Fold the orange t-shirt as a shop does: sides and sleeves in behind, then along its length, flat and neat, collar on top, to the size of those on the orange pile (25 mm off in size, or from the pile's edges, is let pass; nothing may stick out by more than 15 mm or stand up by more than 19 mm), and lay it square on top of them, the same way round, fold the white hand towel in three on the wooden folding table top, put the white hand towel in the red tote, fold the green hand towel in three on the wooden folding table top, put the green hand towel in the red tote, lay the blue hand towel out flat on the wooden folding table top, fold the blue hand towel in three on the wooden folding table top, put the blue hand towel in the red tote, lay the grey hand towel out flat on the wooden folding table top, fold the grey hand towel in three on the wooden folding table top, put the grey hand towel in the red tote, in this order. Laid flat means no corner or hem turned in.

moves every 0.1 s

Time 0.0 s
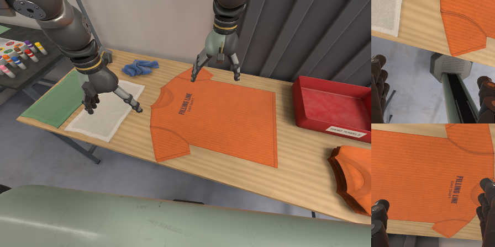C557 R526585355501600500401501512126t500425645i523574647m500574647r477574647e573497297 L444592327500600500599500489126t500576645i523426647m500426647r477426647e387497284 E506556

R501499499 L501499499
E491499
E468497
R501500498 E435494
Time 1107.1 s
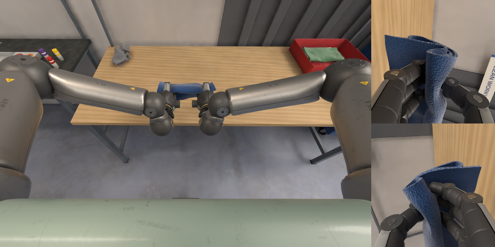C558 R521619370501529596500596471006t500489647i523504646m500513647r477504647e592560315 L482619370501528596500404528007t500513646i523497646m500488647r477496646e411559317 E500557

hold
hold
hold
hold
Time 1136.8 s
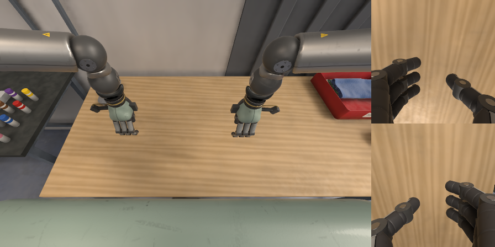C558 R553627326500600499501499400038t500471645i523526647m500526647r477526647e618528298 L446628330501600501499499600037t500528645i523474647m500473647r477474647e387528299 E500557

B497538500
B498533500
B498529500
B499525500
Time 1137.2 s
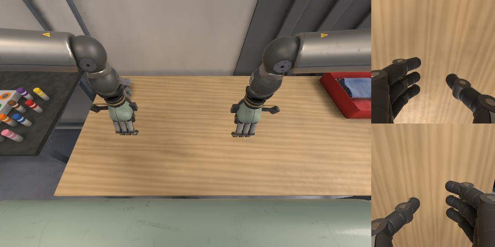C558 R553627326500600500501500400038t500471645i523526647m500526647r477526647e617528298 L446628330501600501499499600037t500528645i523474647m500473647r477474647e386528299 E500557

B499521500
B499516500
B499512500
B500507500
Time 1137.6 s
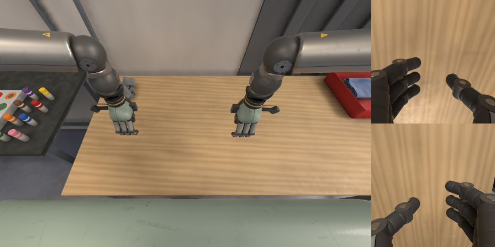C558 R553627326500600499501499400038t500471645i523526647m500526647r477526647e616528298 L446628330501600501499499600037t500528645i523474647m500473647r477474647e385528299 E500557

hold
hold
hold
hold
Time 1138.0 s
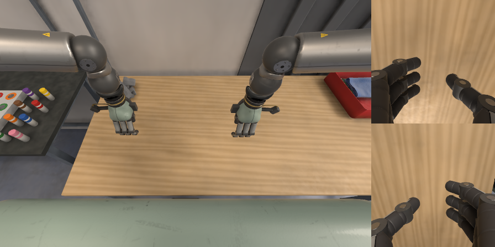C558 R553627326500600499501499400038t500471645i523526647m500526647r477526647e615528298 L445627330500600501499499600037t500528645i523474647m500473647r477474647e384528299 E500557

hold
hold
B503502501
B511506504
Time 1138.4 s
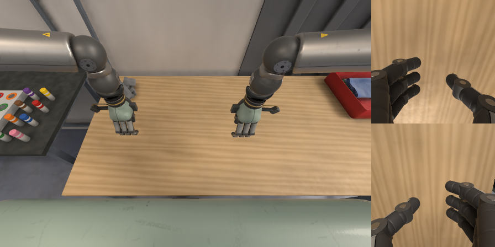C558 R553627326500600500501500400038t500471645i523526647m500526647r477526647e615528298 L445627330500600501499499600037t500528645i523474647m500473647r477474647e384528299 E500557

B522512508
B533518512
B541523516
B546526518
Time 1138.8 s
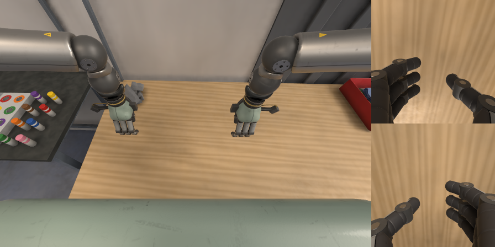C558 R552627326499600499501499400038t500471645i523526647m500526647r477526647e616529296 L445628330500600501499499600037t500528645i523474647m500473647r477474647e386528298 E500557

B546526518
B544525517
B539521515
B530516512
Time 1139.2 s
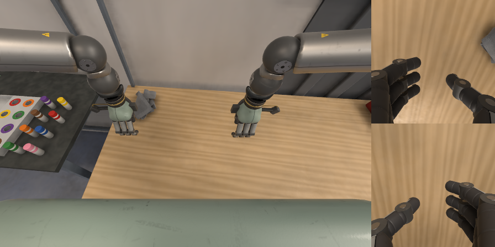C558 R553627325500600499501499400038t500471645i523526647m500526647r477526647e617528295 L446628329501600500499500600037t500528645i523474647m500473647r477474647e386528296 E500557

B520511508
hold
hold
hold
